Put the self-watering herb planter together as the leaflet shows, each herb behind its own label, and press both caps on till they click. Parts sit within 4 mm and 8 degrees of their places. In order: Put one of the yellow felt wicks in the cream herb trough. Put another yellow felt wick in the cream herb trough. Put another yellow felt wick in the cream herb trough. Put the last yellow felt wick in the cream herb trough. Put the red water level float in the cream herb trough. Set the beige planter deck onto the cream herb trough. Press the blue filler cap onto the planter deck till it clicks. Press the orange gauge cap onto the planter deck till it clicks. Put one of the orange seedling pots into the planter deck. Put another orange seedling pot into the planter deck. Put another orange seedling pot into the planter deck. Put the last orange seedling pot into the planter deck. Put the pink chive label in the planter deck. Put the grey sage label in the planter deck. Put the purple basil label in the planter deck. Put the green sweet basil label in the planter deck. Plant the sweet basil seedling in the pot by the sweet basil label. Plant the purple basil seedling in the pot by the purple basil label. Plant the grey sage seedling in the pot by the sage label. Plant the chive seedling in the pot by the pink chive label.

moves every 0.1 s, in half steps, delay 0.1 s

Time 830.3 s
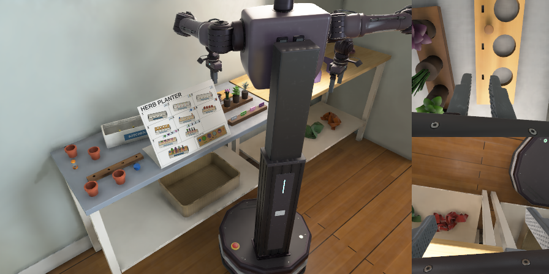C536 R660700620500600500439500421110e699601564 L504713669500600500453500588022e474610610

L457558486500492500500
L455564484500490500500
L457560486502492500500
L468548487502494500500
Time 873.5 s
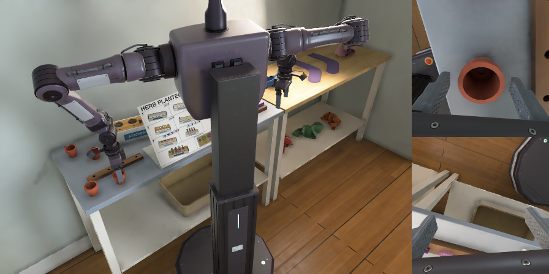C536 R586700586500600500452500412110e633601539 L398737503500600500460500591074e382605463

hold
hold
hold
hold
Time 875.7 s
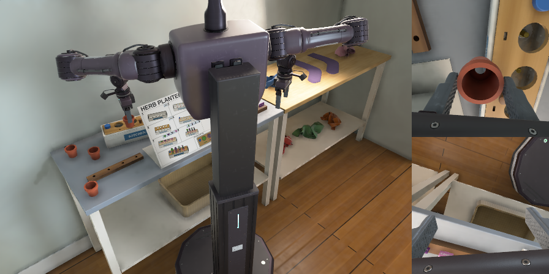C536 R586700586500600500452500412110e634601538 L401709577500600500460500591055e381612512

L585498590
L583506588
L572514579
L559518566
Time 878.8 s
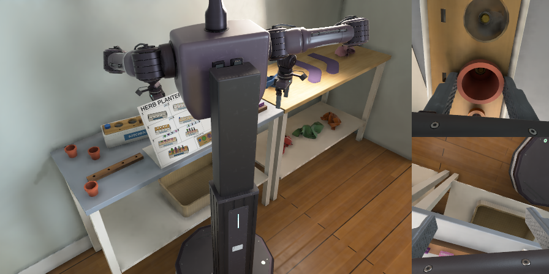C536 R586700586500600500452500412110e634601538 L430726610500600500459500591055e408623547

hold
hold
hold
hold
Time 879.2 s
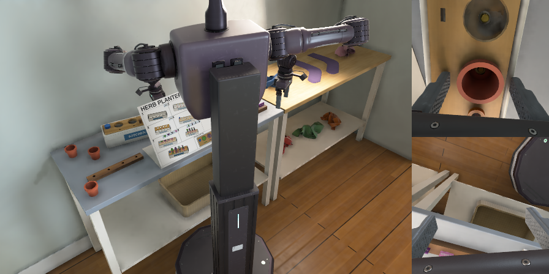C536 R586700586500600500452500412110e634601538 L430726610500600500459500591074e408623547

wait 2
L498478494
L491460491
L466462471
L440478444
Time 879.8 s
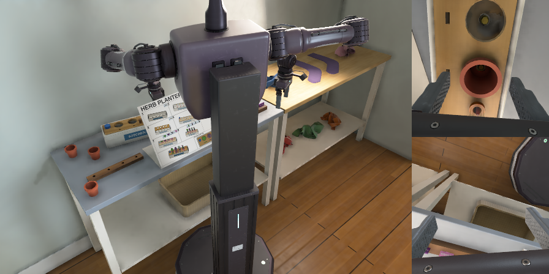C536 R586700586500600500453500412110e634601538 L428720609500600500459500591074e406621546

L416492426
L405502417
L403506411e444486420
L403506411e452482421
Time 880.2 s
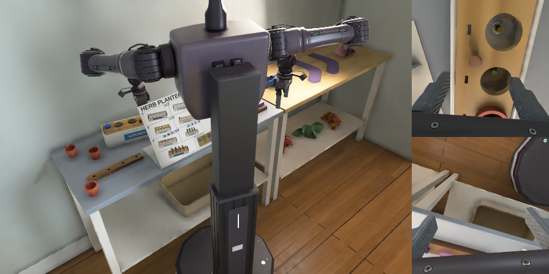C536 R586700586500600500453500412110e634601538 L410719593500600500459500591074e391618531

L405506413
L405506413
L403508413
L403508413
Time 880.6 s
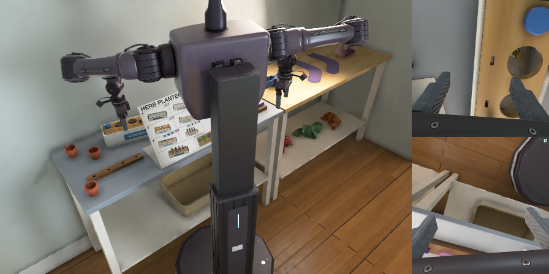C536 R586700586500600500452500412110e634601538 L388721574500600500459500591074e382615512

L403508413
L407508415
L418514426
L431522437
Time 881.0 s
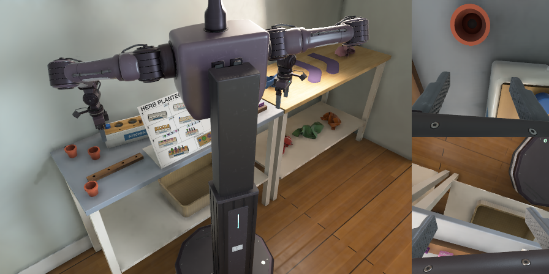C536 R586700586500600500453500412110e634601538 L367723555500600500459500591074e378613496

L450524456
L470520472
L487512485
hold
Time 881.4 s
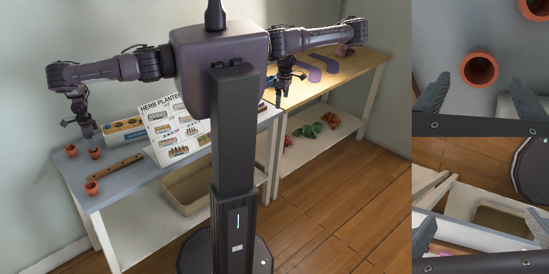C536 R586700586500600500453500412110e634601539 L358728547500600500459500591074e378613491

hold
hold
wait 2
L504498500
hold
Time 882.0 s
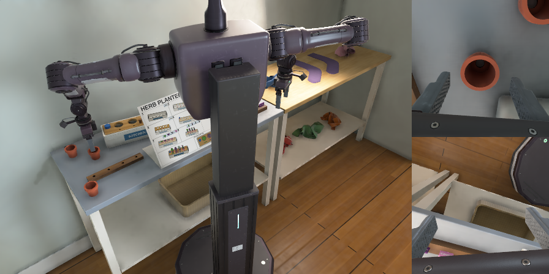C536 R586700586500600500452500412110e634601539 L357728547500600500459500591074e378613491

hold
hold
L502518498
L504536498e502512526
L504534498
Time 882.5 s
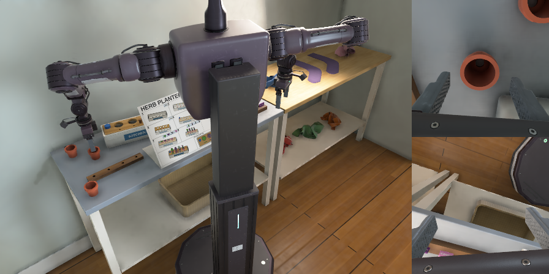C536 R586700586500600500452500412110e634601539 L358730547500600500459500591074e378614492

L500522500
L502516498
L502510498
L502506498
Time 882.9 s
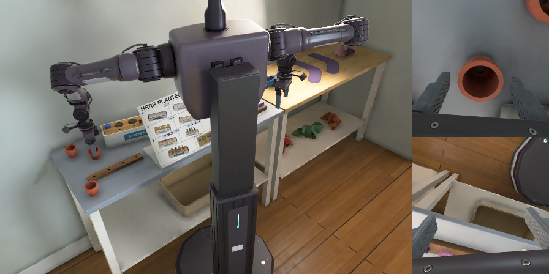C536 R586700586500600500453500412110e634601539 L358736547500600500459500591074e379616495

hold
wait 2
L500498498500500500474
hold
hold
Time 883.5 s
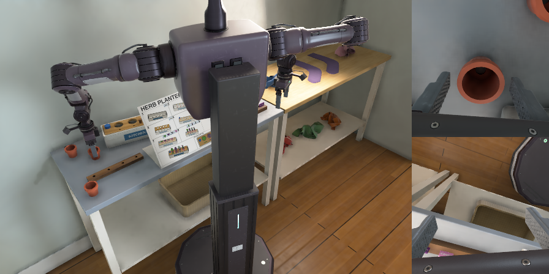C536 R586700586500600500452500412110e634601539 L358737547500600500459500591074e379617496

hold
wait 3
L502498498500500500492
hold
hold
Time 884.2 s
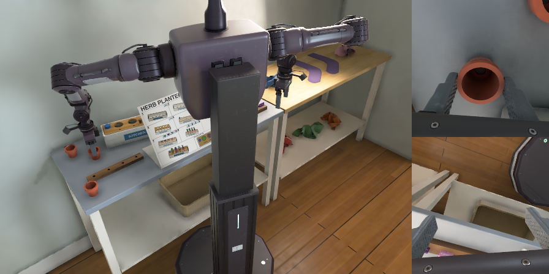C536 R586700586500600500452500412110e634601539 L358737547500600500459500591055e379617496

L502480500
L506460502
L523442508
L541430517
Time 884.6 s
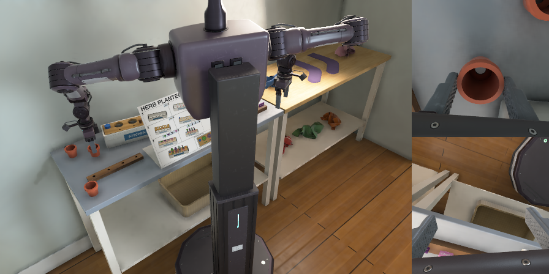C536 R586700586500600500452500412110e634601539 L359731547500600500459500591055e378615493

L560422530
L572422545
L577440562
L580458578e503500562
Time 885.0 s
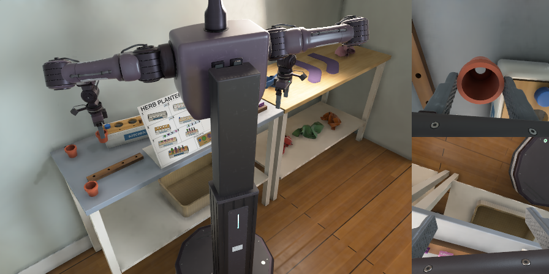C536 R586700586500600500452500412110e634601539 L372715555500600500459500591055e378610490

L581472586e508500582
L579480590e515504589
L579482590e521506593
L579482590e529506596
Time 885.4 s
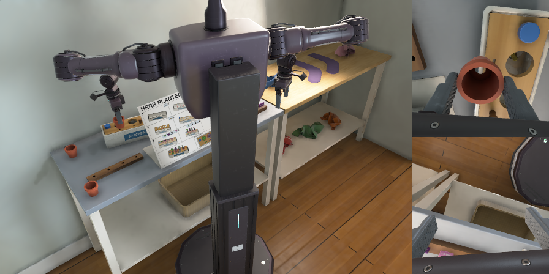C536 R586700586500600500453500412110e633600539 L390710575500600500459500591055e379610506

L577486590e537506597
L577496586
L566506575502502500500
L553514562
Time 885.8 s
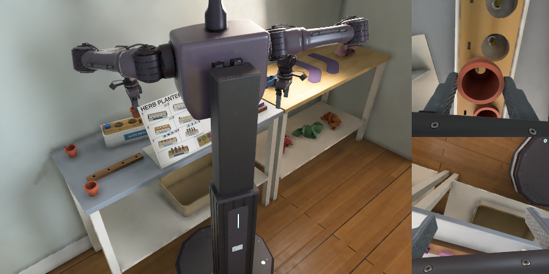C536 R586700586500600500452500412110e634601538 L407708595500600500459500591055e387612526

L533524538
L515528515
L504518502
hold
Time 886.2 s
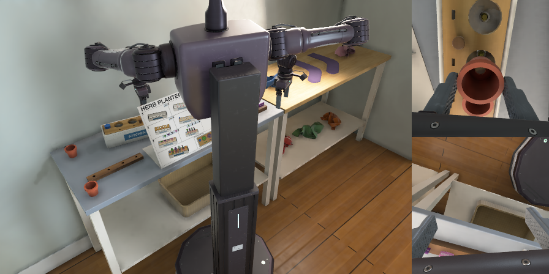C536 R586700586500600500452500412110e634601538 L414713602500600500460500592055e394615536

L498500496
hold
hold
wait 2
L498498496
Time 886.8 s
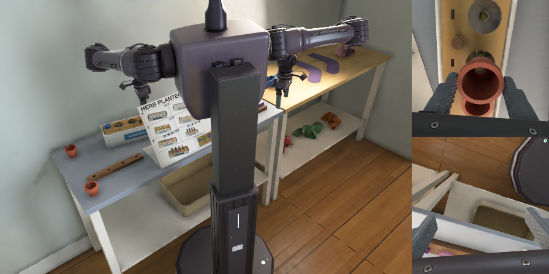C536 R586700586500600500452500412110e634601538 L414713602500600500460500592055e395616536

hold
hold
hold
L498510498
L498520498
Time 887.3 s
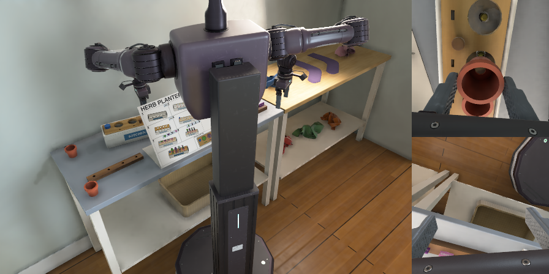C536 R586700586500600500452500412110e634601538 L413713602500600500460500592055e395616536

L500528496
L500532498500500500500
L500536498
L500534498
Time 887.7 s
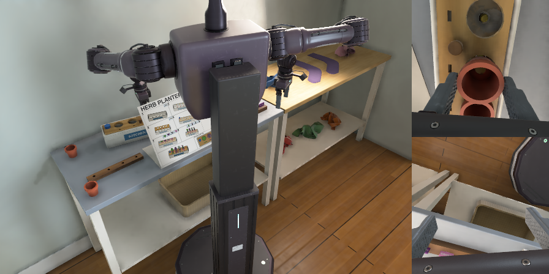C536 R586700586500600500452500412110e634601538 L413719602500600500460500592055e396619537

L500526498
L500518496
L500508498
hold
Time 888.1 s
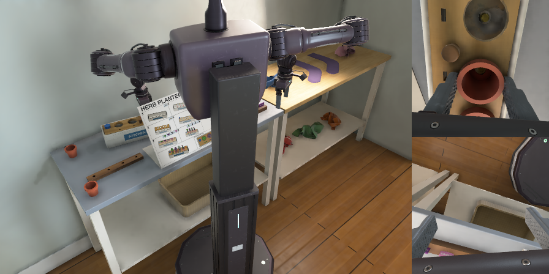C536 R586700586500600500452500412110e634601538 L413726602500600500460500592055e398622538

hold
hold
L498498496500500500519
hold
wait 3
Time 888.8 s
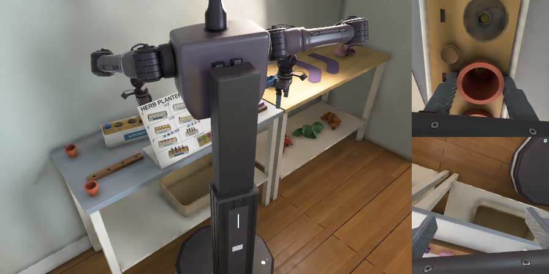C536 R586700586500600500452500412110e634601538 L413726602500600500460500592055e398622538

hold
hold
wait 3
L500478496
L495460488
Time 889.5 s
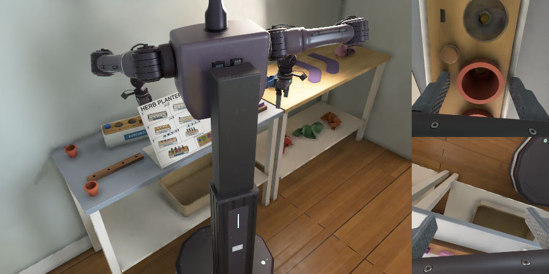C536 R586700586500600500452500412110e634601538 L413726602500600500460500592074e398622538

L483458463e468470468
L471468430
L459484403
L451502385
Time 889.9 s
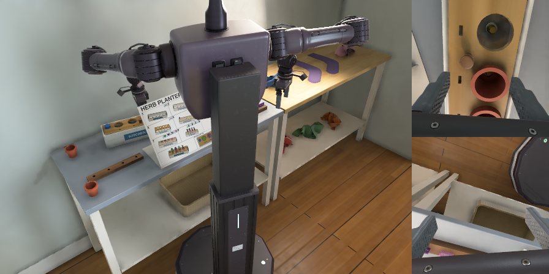C536 R586700587500600500453500412110e634601538 L410718595500600500460500592074e391617530

L449510380
L449512382
L451510381
L455510381
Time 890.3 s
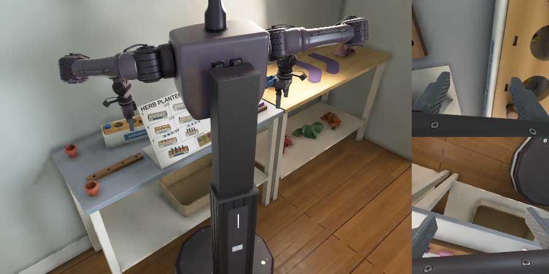C536 R586700586500600500453500412110e634601538 L399719569500600500460500592074e380614507

L459510379500498500500
L461510377
L463510376
L465510376
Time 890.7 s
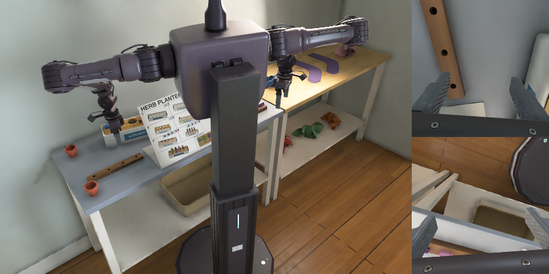C536 R586700586500600500452500412110e634601539 L389722543500600500459500591074e378610482

L465510376
L465510376
L465510378e532470421
L467510380e535474431
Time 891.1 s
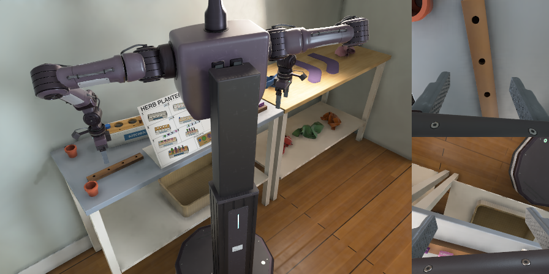C536 R586700586500600500453500412110e634601539 L381724516500600500459500591074e383603462

L470508392e530476448
L475508406e523480464
L481510435500498500500
L487512457
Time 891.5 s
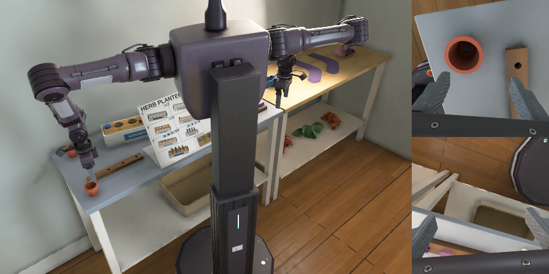C536 R586700586500600500452500412110e633601539 L374726492500600500459500591074e390597449

L494508478
hold
hold
hold
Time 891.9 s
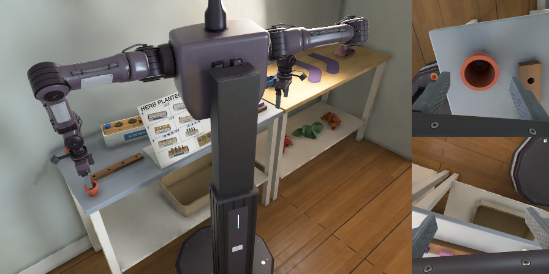C536 R586700586500600500453500412110e633601539 L372728486500600500458500591074e390597448

hold
hold
hold
L502500500
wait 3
L504518498
L506536498
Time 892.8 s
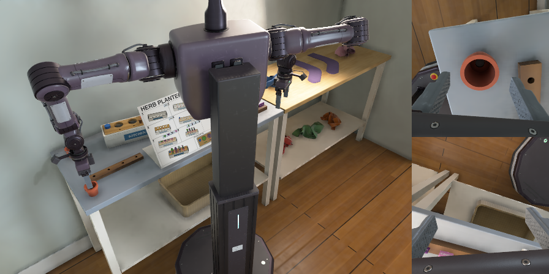C536 R586700586500600500452500412110e633601539 L372728487500600500458500591074e390597448

L504534498
L500522498
L502514498
L502510498
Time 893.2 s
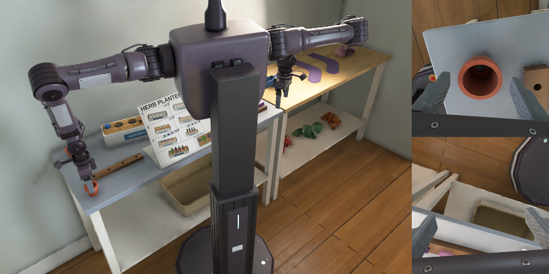C536 R586700586500600500453500412110e633601539 L373735487500600500458500591074e387599453

L502506498
hold
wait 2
L502500500500500500473
hold
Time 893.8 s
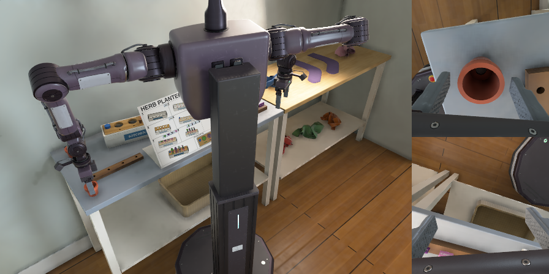C536 R586700586500600500452500412110e633601539 L373737486500600500458500591074e386600455

hold
hold
hold
hold
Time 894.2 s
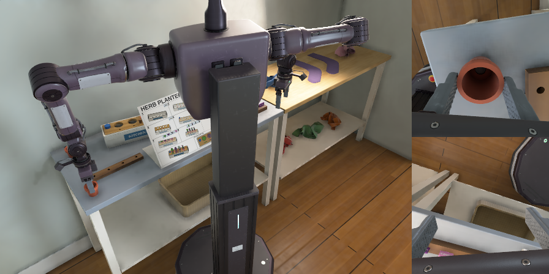C536 R586700586500600500452500412110e633601539 L373737486500600500458500591055e386600455

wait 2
L502480500
L502462506
L508458529
L515460559e504504494
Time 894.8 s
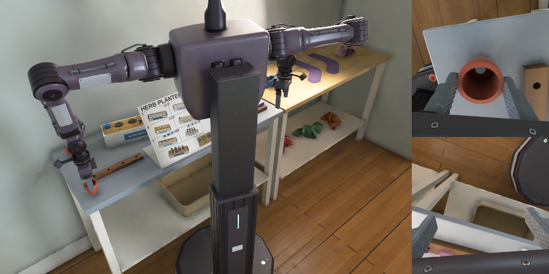C536 R586700586500600500453500412110e633601539 L373733487500600500458500591055e388598452

L521466587
L524472604
L525474612
L525474612
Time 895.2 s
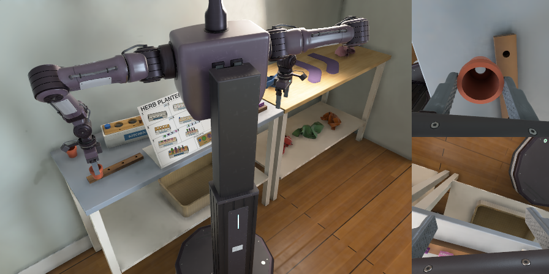C536 R586700586500600500452500412110e633601539 L377725505500600500458500591055e386601455

L526476610
L527476612
L527474612
L527474612
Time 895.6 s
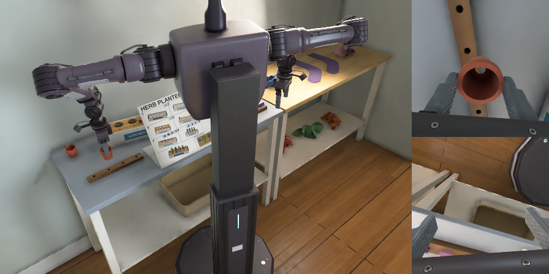C536 R586700586500600500452500412110e634601539 L382720530500600500458500591055e380606470

L525474612e489516597
L527474612e496512601
L527478612e504510608
L527484612e512512607
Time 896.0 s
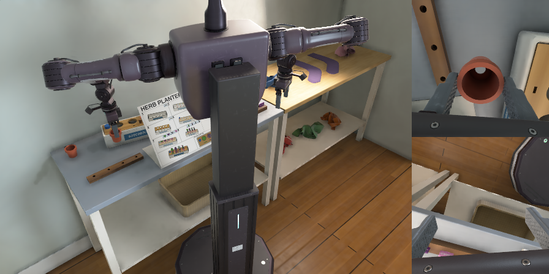C536 R586700586500600500452500412110e634601539 L388715556500600500458500591055e378610491

L527488612e520508607
L524492608
L521492597
L520496579
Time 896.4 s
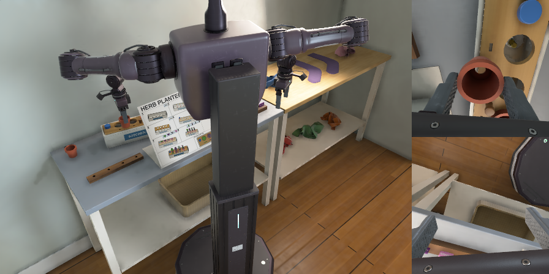C536 R586700586500600500452500412110e634601538 L394712581500600500458501591055e382612515

L514504555
L509510533
L503506514
hold
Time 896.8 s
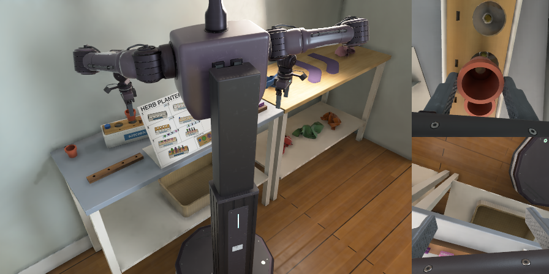C536 R586700586500600500452500412110e634601538 L397713594500600499458501591055e388614527

L498498498
hold
L500502498
L500510500
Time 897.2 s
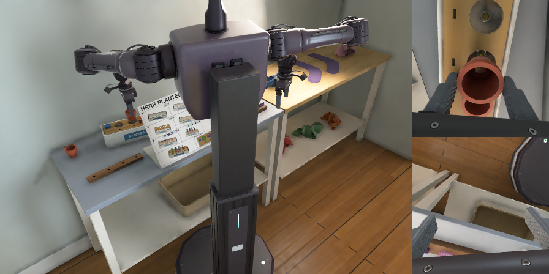C536 R586700586500600500452500412110e634601538 L397713595500600500458500591055e388615528

L498520498
L498528498
L498534496
L500534498
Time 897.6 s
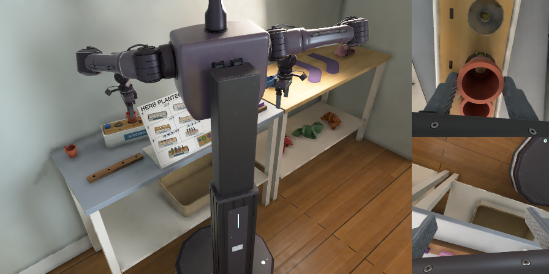C536 R586700586500600500452500412110e634601538 L397717595500600500458500591055e389617529

L500534496
L500526498
L500518498
L500508498
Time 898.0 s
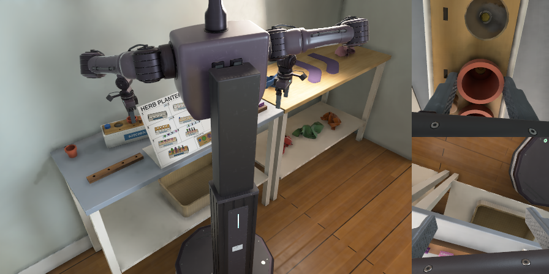C536 R586700586500600500452500412110e634601538 L397725595500600500458500591055e391620530

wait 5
L500500496
hold
hold
L498500496500500500519
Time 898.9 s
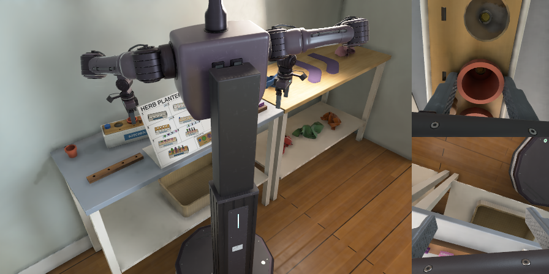C536 R586700586500600500452500412110e634601538 L397726595500600500458500591055e391621530

hold
L500498498
L500498498
hold
hold
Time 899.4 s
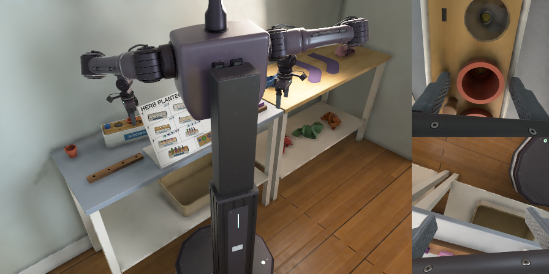C536 R586700586500600500452500412110e634601538 L397726595500600500458500591074e391621530

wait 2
L498482496
L493464492
L476462476
L458470455500498500500
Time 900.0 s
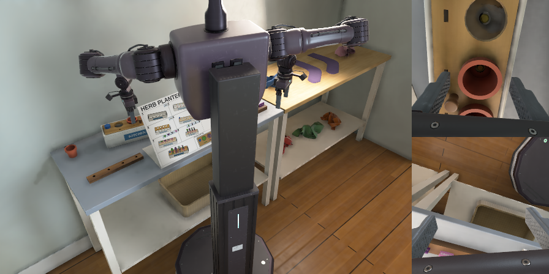C536 R586700586500600500452500412110e634601538 L396722595500600500458500591074e390619529

L441482442500496500500e472480450
L433496435500494500500e476484448
L431502433500494498500e478492448
L429502433500494500500e480492449
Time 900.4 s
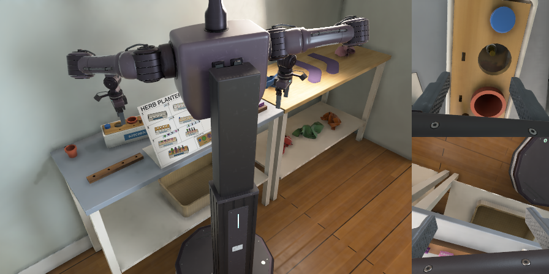C536 R586700586500600500452500412110e634600538 L384718584500600500456500590074e384615518

L431502433500494500500
L433500433500494500500
L431500433500494500500
L431500433
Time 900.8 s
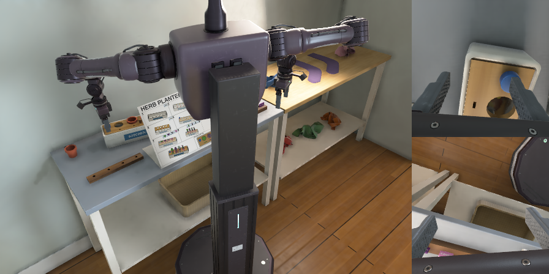C536 R586700586500600500452500412110e634601538 L369719569500600500452500588074e380613505

L437500437500496500500
L444500444500494500500
L457500459
L472500470
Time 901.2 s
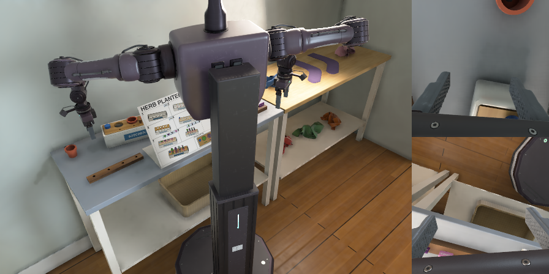C536 R586700586500600500453500412110e634601538 L354719556501600500449500586074e378612496

L487498483
L498498494
hold
hold
hold
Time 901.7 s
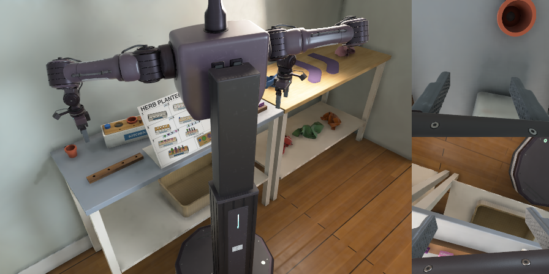C536 R586700586500600500453500412110e634601538 L350719552500600500448500586074e378612494

hold
L504498500
hold
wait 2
B498504496
